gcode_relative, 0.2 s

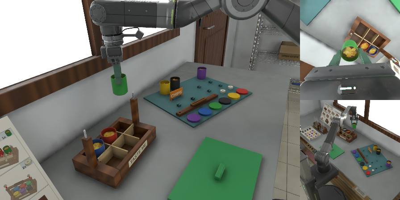R 776 252 252, 0 -1 -100, -64 77 -1, 55. Base. Camera 299 759 526, 50 -73 -48, -84 -54 -5

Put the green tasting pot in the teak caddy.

G91 G1 X-5.5 Y24.8 Z-47.8 A0.0 B0.0 C0.0 S51.0
